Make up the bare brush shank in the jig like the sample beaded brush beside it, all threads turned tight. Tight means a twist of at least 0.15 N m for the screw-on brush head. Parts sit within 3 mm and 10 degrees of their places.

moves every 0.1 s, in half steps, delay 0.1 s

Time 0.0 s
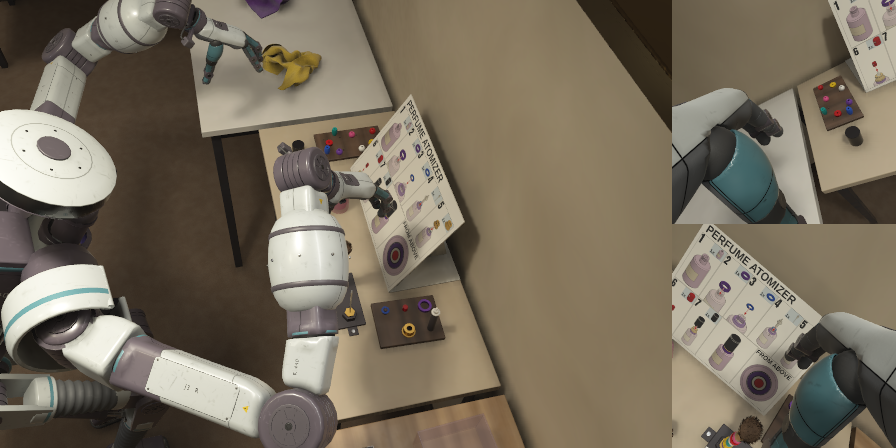C555 R517781453500600501590500544119t521486652i530630654m506630655e497772335 L437787574501600500410501456119t522514652i530370654m506370654e322796592

hold
Li499500500m500502500
Li497500500m500524498
Li495500500m500553482
Li493500499m502566454
Lm503547449
Lm502521464
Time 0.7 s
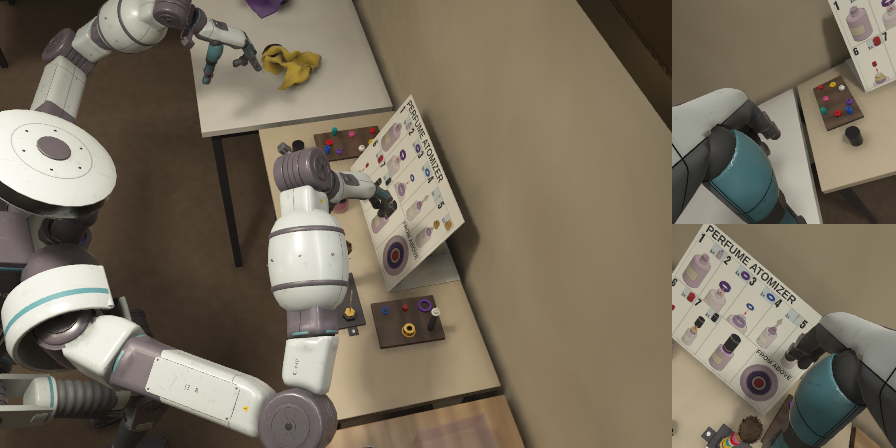C555 R517781453500600500590500544119t521486652i530630654m506630655e497772335 L437787574501600500410501456089t522514652i523373654m507435622e322796592

hold
Lm500502492
Li500501500m500500494
R502500489 L503502499500498500500t500497501i500504501
R507500472 L508506498500496500500t500493501i500506500
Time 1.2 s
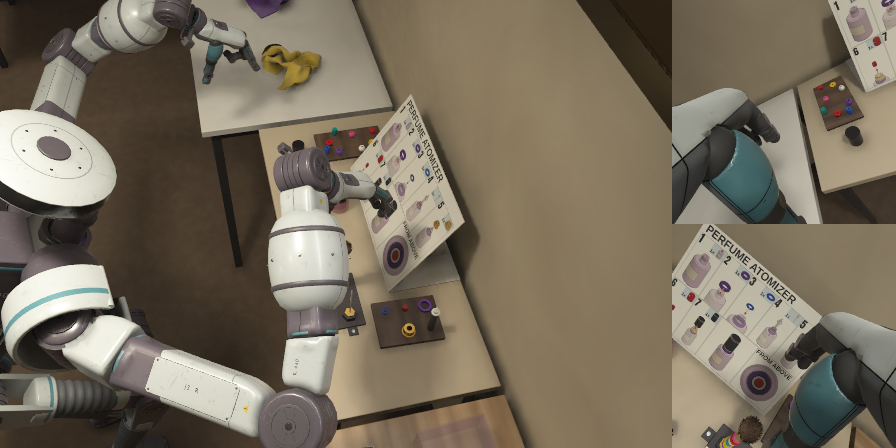C555 R517781453500600500590500544119t521486652i530630654m506630655e497772335 L437787574501600500410501456082t522514652i522378655m508446594e322796592

R516498445 L518510497500492500500t500490501i499506499
R524498419 L527514493500490500500t499489501i499507499
R527498402e457510415 L537522492502486501500t500490500i500508499
R528498396e449508408 L545528489502480501500t500490500i500509500
R528498396e445510411 L554534490503476499500t500490500i500510496
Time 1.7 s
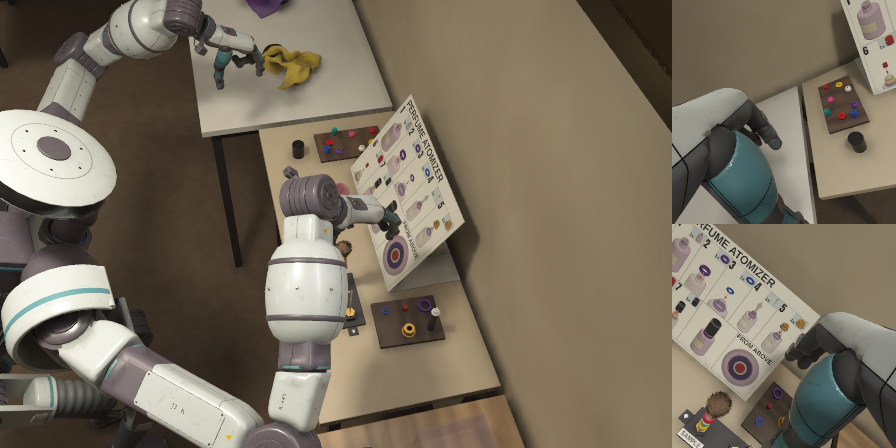C555 R522781435500600500590500544119t521486652i530630654m506630655e491774321 L443790573501600500415501448060t521498654i521390655m508445593e329799592

R528498396e442508416 L559536490503474499500t500491499i501510490
R528498396 L562540489502474501500t500490493i502510485e571514497
R529498394 L563538488502474501500t502490487i503509485e563500499
R528498396 L563538488503474499500t502490484i502509491e559490497
R528498396 L563538488503474499500t502494487i502509496e560490496
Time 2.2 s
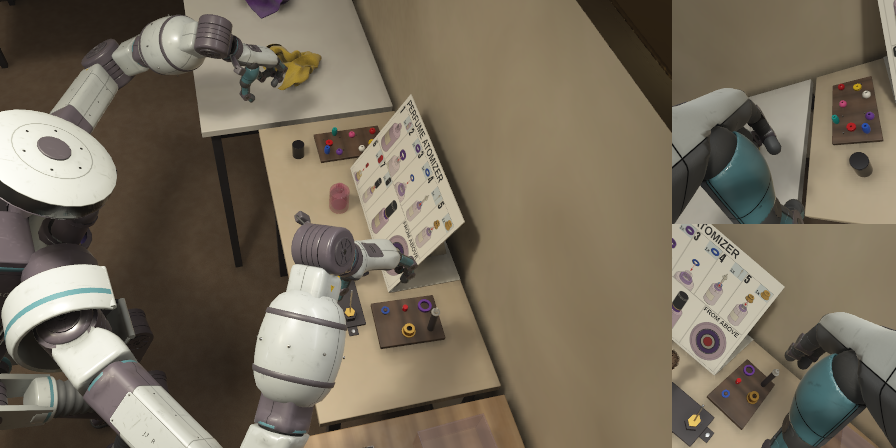C555 R530780408500600501590499544119t521486652i530630654m506630655e476777300 L459800570500600501429501429034t523481644i524408637m508445593e347803592

R528496396 L563538488501474498500t501493492i501503499e561488494
R528498396 L562538489501472498500t500492496i500503499e565488491
R528498396 L562538489503472499500t500494500i500501500e562486492
R528498396 L563538490503474499500t500498502i501507498m500500498e563478490
R528498396 L563538488503474499500t500500499i500501500m501500500e562470489
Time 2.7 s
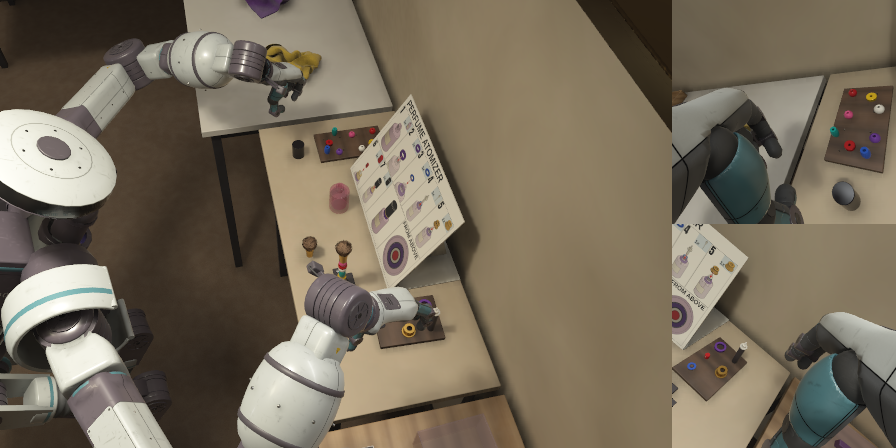C555 R537779381500600501590499544119t521486652i530630654m506630655e460778284 L475810567500600502448502414020t524471634i525415635m508445593e363800590

R528498396 L562536489501474498500t500497499i500501501e560464488
R528498396 L562538489501474498500t500495497i500504499m500501500e565462484
R529498399 L562540489501474498500t501488496i502512496m500500496e563462483
R524498415 L563538488503474499500t500499500i500499500m499500500e568458479
R517500438 L562538489503472499500e567458476
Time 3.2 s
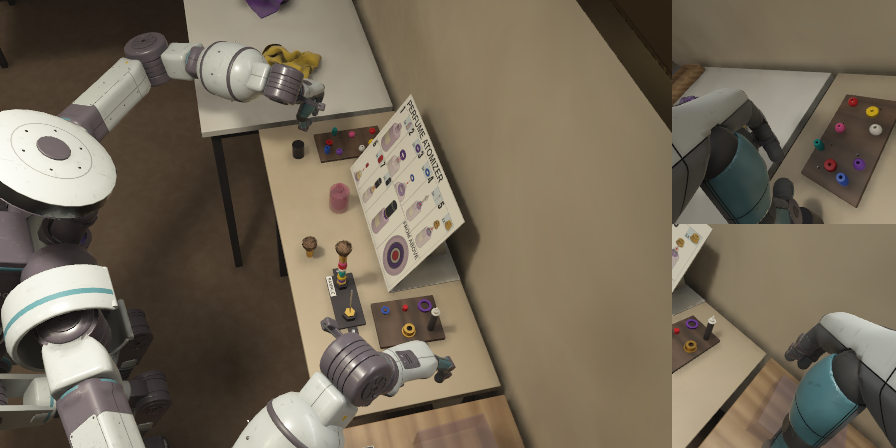C555 R544779355501600501590499544119t521486652i530630654m506630655e447778275 L491820565500600502470502405008t525463631i527424632m509446590e380792587

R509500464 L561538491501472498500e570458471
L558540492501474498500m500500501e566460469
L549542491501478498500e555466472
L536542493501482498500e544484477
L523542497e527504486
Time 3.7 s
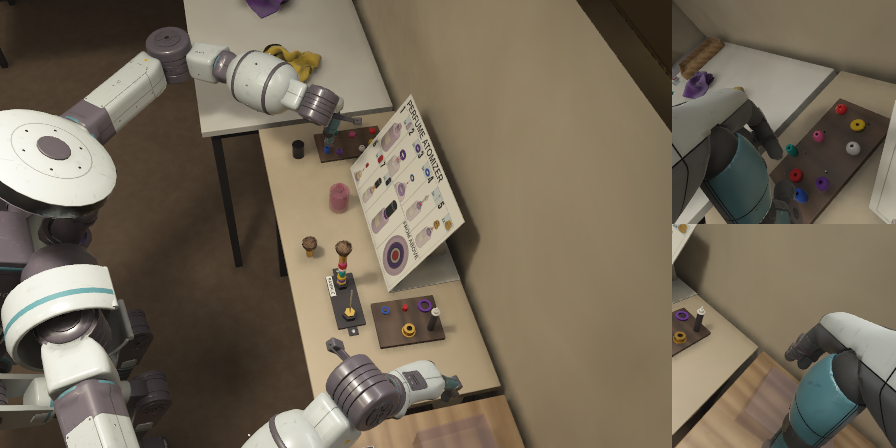C555 R546779348501600500590499544119t521486652i530630654m506630655e444778274 L505830562500600503492503400015t524467633i526417635m508446593e397782579

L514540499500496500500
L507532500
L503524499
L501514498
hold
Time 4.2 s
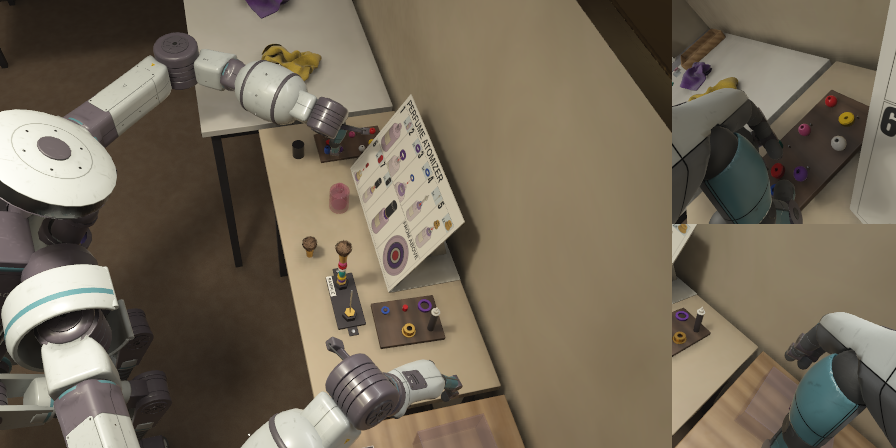C555 R546779348501600500590499544119t521486652i530630654m506630655e444778274 L508839562500600503495503400015t524467633i526417635m508446593e401784577

hold
hold
L500502512500508500500
L502506524500516500500
L503510539501526498500
L504512549501532498500
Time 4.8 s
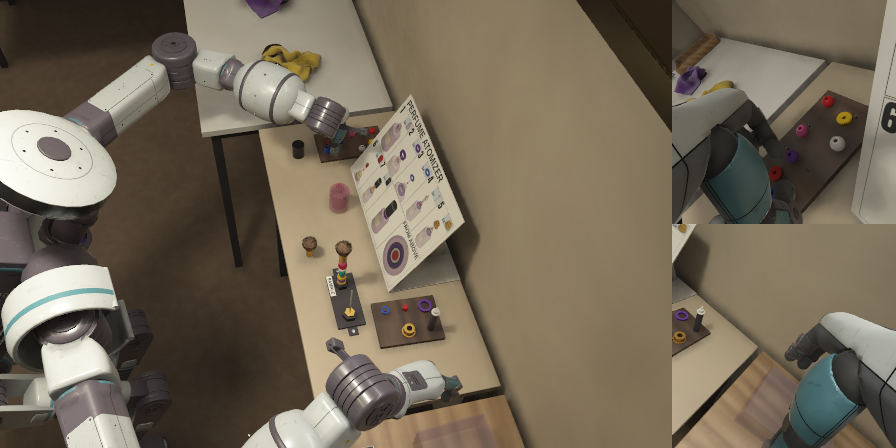C555 R546779348501600500590499544119t521486652i530630654m506630655e444778274 L508839564500600503490503401015t524467633i526417635m508446593e399785578

L503510546500530500500e457496522
L502508533500522500500e468494516
L503502515499512497500
hold
L500500500
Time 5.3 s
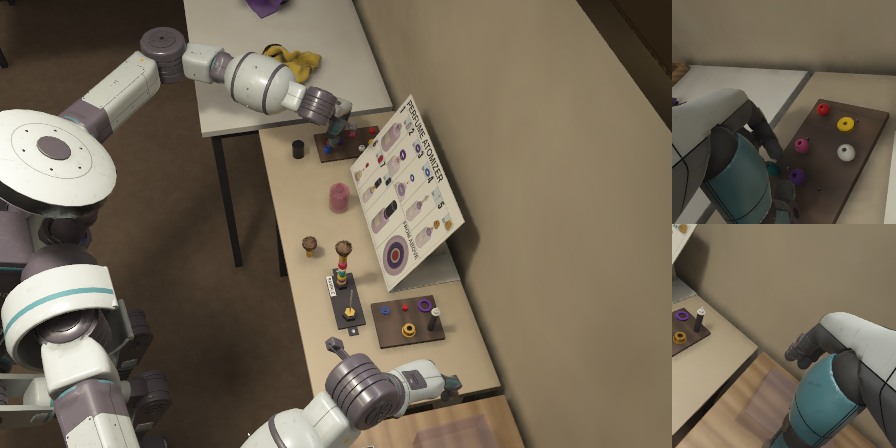C555 R545779348501600500590499544119t521486652i530630654m506630655e444778274 L509842573501600504469504405015t524467633i526417635m508446593e391784582

hold
hold
hold
L505510499499500502500
L510520499
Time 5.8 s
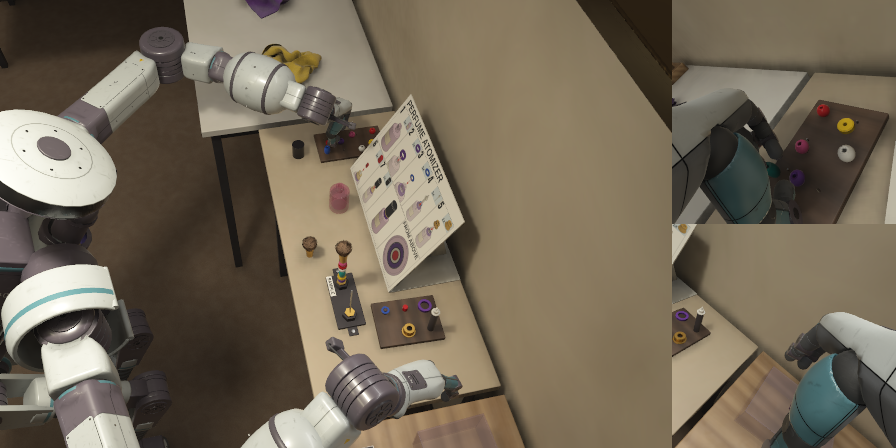C555 R545779348501600500590499544119t521486652i530630654m506630655e444778274 L509842573502600503469504405015t524467633i526417635m508446593e390784583

L510530499
L504532500
L500532500
L498526499
L500516500
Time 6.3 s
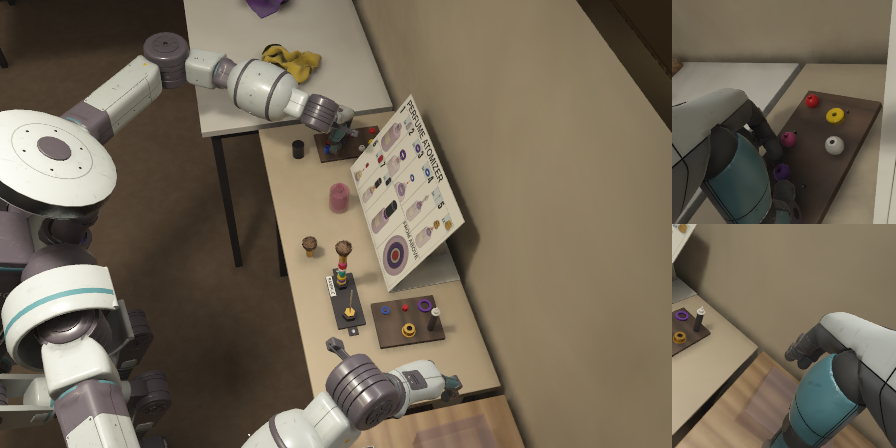C555 R546779348501600500590499544119t521486652i530630654m506630655e444778274 L511849573501600503469503405015t524467633i526417635m508446593e392788582

hold
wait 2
L500502500t500499501i500501501
L500498500t500495501i500504501
hold
Lt500496500i501505500
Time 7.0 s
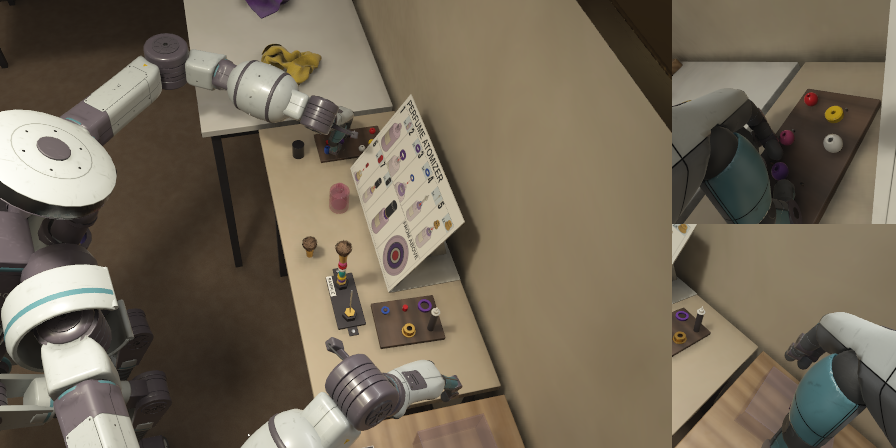C555 R545779348501600500590499544119t521486652i530630654m506630655e444778274 L511850573501600503469503405013t524466634i526418635m508446593e392789582

Li501505500
Li501505500
Lt500499500i500505500
Lt500501499i500501499
Lt500498498i500503498m500500498
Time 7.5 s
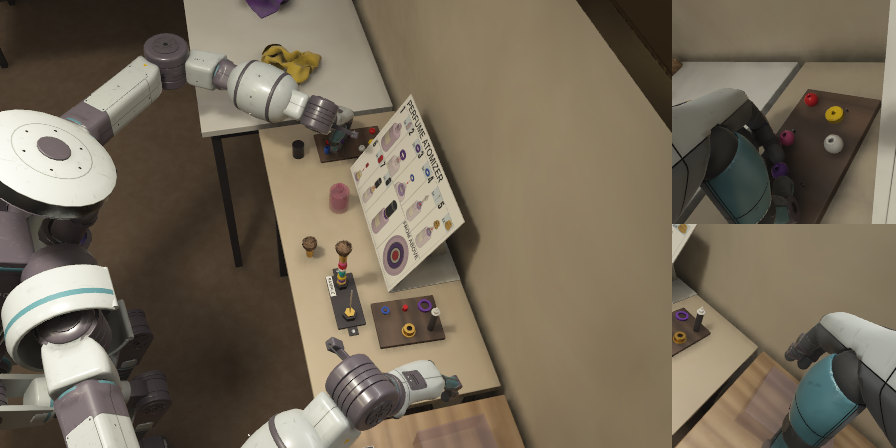C555 R545779348501600500590499544119t521486652i530630654m506630655e444778274 L511849573501600503469503405006t524462634i527425636m508446593e392789582

Lt501494497i501506497m500501496
L500496500t501493497i501506497
L500478500t501492497i501508497m500500496e503484499
L501458494m501500496e503474499
L506438469500506500500t501492498m501500496e509468496
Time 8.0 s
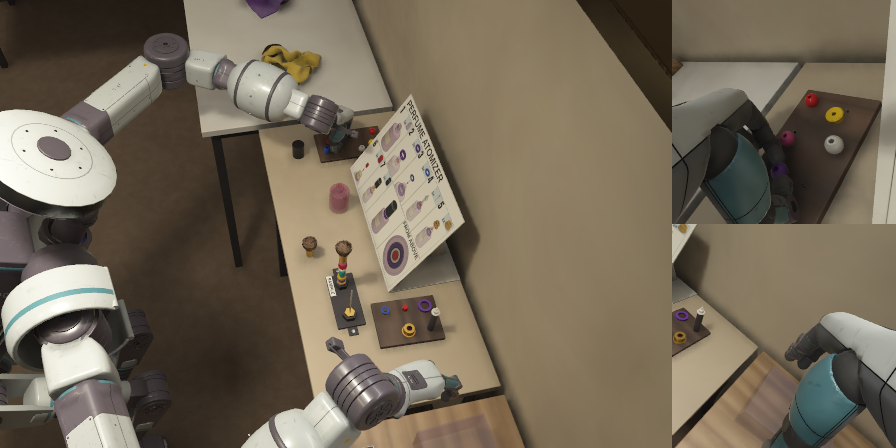C555 R546779348501600500590499544119t521486652i530630654m506630655e444778274 L511848573501600503469503405004t524461632i527427634m508446588e392788582

L511430437500514500500m500500496e516470493
L518424409500520500500m500500496e530468485
L523426388500522500500e537468480
L524430378499524502500m500500497e546464473
L523434377501526503500e547468471
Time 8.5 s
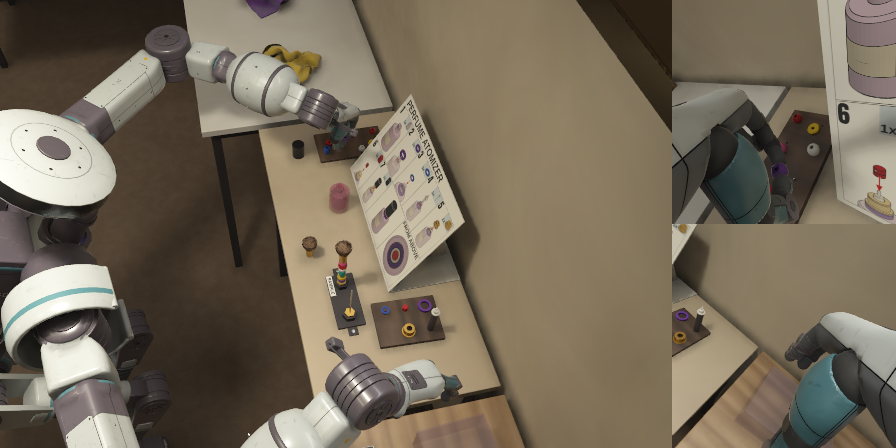C555 R545778348501600500590499544119t521486652i530630654m506630655e444778274 L514830556502600503458504410004t524461633i527427635m509446582e397779579

L523430380500526500500m500499498e549468468
L522432379499526502500e552464463
L522428379499526502500m500498498e551460460
L523430377498526499500e554464455
L523432377498524499500e553464452
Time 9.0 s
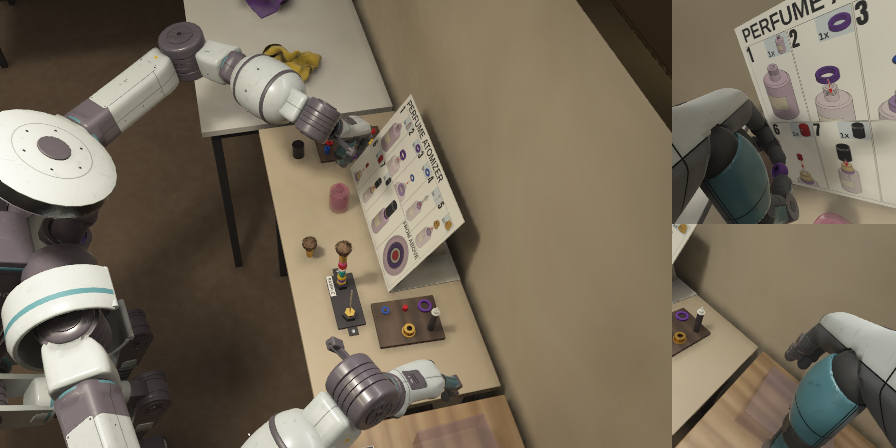C555 R546778348501600500590499544119t521486652i530630654m506630655e444778274 L520813524501600503438503422004t524461633i527427635m509445579e410770570

L523436377500524500500e557464445
L522442374499524502500e557466441
L520450370497524501500e557472438
L517460367498526499500e552472438
L514474365498528499500e554484434
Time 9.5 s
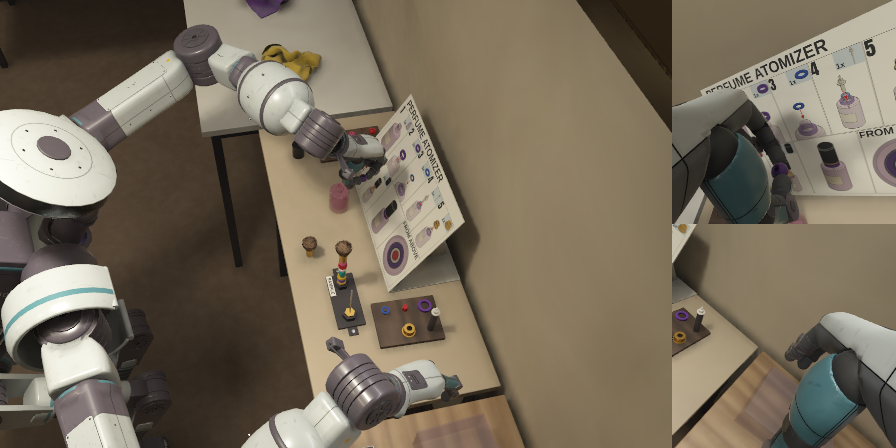C555 R546778348501600500590499544119t521486652i530630654m506630655e444778274 L526797492502600502423503437005t524461633i527427635m509444578e425761556

L508488362498526499500e553490432
L502506360500526500500e551498432
L492518362500526500500e546506436
L479530365498526499500e538512446
L466542379498526499500
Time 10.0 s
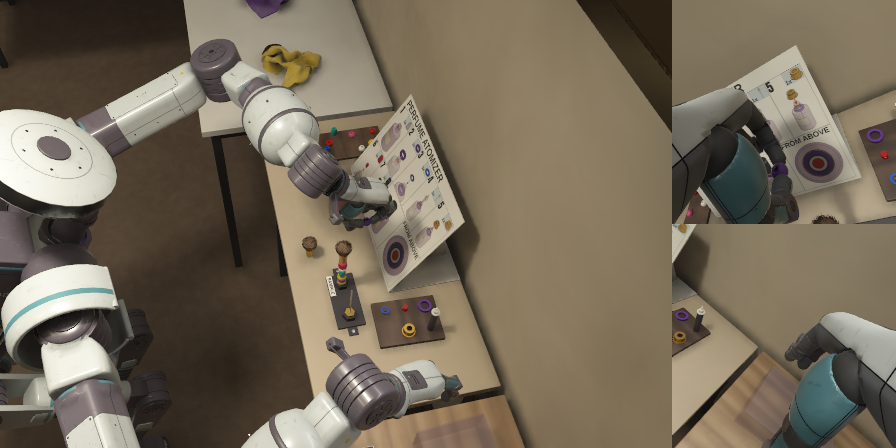C555 R546779348501600500590499544119t521486652i530630654m506630655e444778274 L527795456502600502410503457005t524461633i527427635m509444578e438759538

L462550397498524499500
L472554433497516501500
L487548467
L496530491
L498510499500500500500
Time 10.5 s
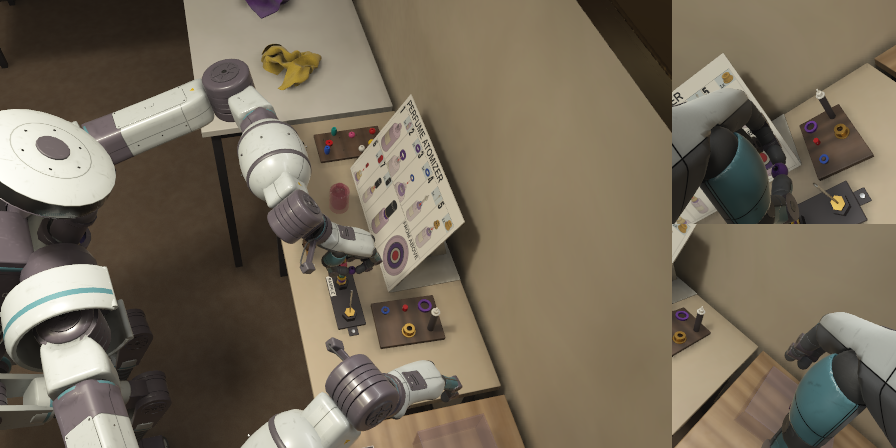C555 R546779348501600500590499544119t521486652i530630654m506630655e444778274 L520807433503600501404503472005t524461633i527427635m509444578e444765530

hold
hold
L501516491e503500495
L503534483501500498500
L501544478503500499500
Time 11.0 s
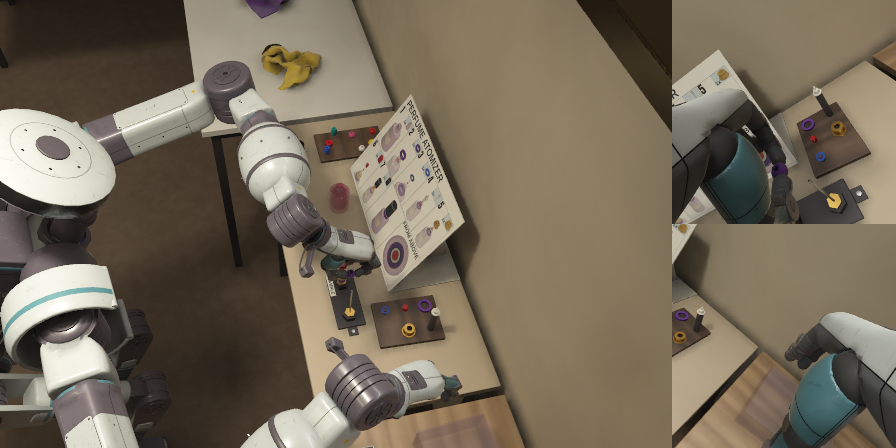C555 R545779348501600500590499544119t521486652i530630654m506630655e444778274 L520809433503600501404503472005t524461633i527427635m509444578e445766530

L500542479503500499500
L502530489
L504520500
L506512506
L504514505
